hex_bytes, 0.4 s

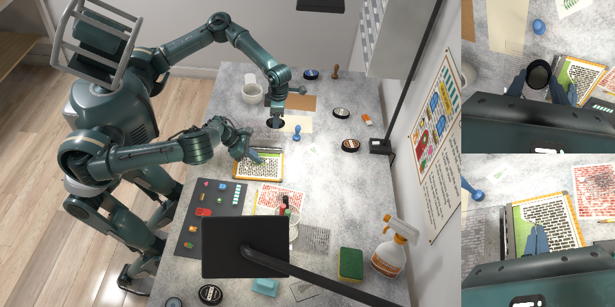R 83 1063 953, 70 71 -11, -11 -4 -99, 0. L 149 972 1067, 2 100 7, -11 8 -99, 46. Base. Camera 1086, -1 73 68, 100 2 0

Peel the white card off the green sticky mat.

80B7D27FE62E80B630FEF800800800800800800ABC800800800
